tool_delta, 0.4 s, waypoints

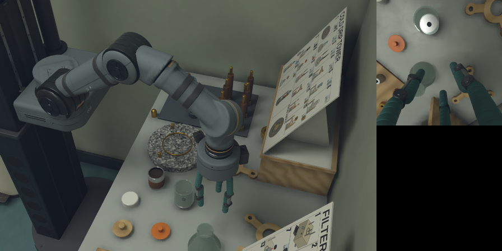R 70 952 663, 0 100 0, 30 0 95, 60. Camera 1852, 0 72 70, 100 0 0

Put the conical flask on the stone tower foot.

R501486494
